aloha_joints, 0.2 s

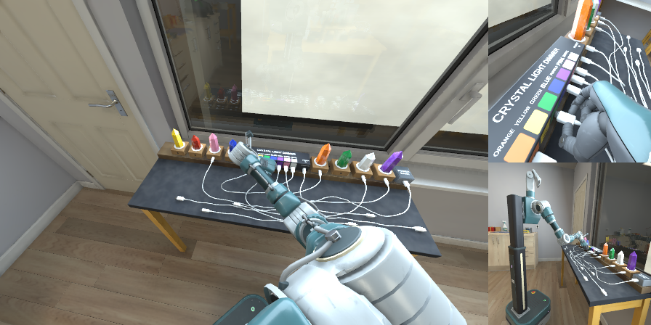R joints 20 26 -8 82 -15 -109 134, 500 -439 49, 30 -26 -92, -69 -73 -2, 5, tips 18 33 107, 18 60 109, 6 45 63, -10 43 55, -22 42 51. Torso joints 775. Base. Head -35 48. Camera 117 -49 695, 55 -38 -75, -57 -82 0
[0.350, 0.451, -0.141, 1.423, -0.259, -1.903, 2.345, 0.05, 0.018, 0.033, 0.107, 0.018, 0.060, 0.109, 0.006, 0.045, 0.063, -0.010, 0.043, 0.055, -0.022, 0.042, 0.051, 0.775, 0.000, 0.000, 0.000, -0.608, 0.839]

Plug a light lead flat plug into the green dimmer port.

[0.353, 0.451, -0.141, 1.418, -0.258, -1.899, 2.344, 0.00, 0.021, 0.058, 0.091, 0.023, 0.036, 0.091, 0.007, 0.045, 0.062, -0.010, 0.043, 0.055, -0.022, 0.042, 0.051, 0.775, 0.000, 0.000, 0.000, -0.608, 0.838]
